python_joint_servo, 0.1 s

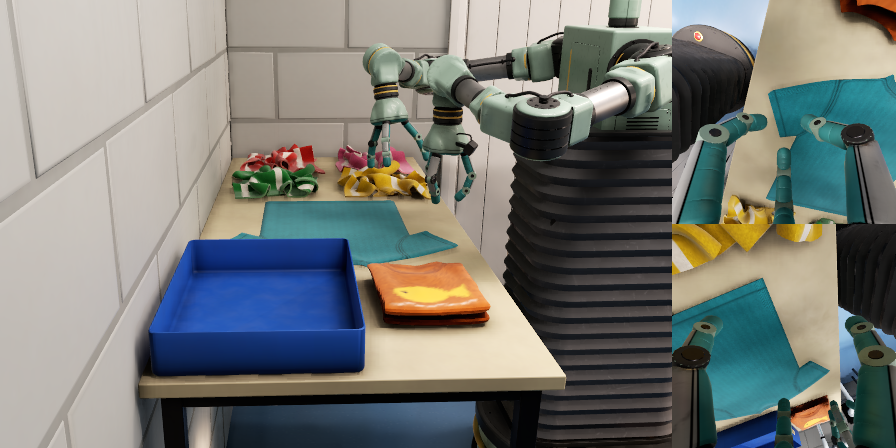R joints 77 29 -70 91 -128 117 72, 508 -95 128, -13 23 -96, -62 74 26, 142, tips 0 -82 147, 71 41 147, -71 41 147. L joints 76 39 -74 116 -142 127 79, 441 167 116, 0 0 -100, 65 76 0, 45, tips 0 30 147, 26 -15 147, -26 -15 146. Torso joints 323. Base. Camera 751 1538 506, -6 -95 -31, -100 6 1
right.servo_j([1.342, 0.502, -1.227, 1.589, -2.228, 2.042, 1.257])
right.gripper.move(0.142)
right.move_thumb(0.000, -0.082, 0.147)
right.move_index(0.071, 0.041, 0.147)
right.move_middle(-0.071, 0.041, 0.147)
left.servo_j([1.330, 0.673, -1.283, 2.019, -2.476, 2.221, 1.381])
left.gripper.move(0.045)
left.move_thumb(0.000, 0.030, 0.147)
left.move_index(0.026, -0.015, 0.147)
left.move_middle(-0.026, -0.015, 0.146)
torso.move(0.323)
base.move(0.000, 0.000, 0.000)

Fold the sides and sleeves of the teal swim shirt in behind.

right.servo_j([1.403, 0.490, -1.300, 1.596, -2.347, 2.104, 1.346])
left.move_thumb(0.000, 0.031, 0.147)
left.move_index(0.027, -0.016, 0.146)
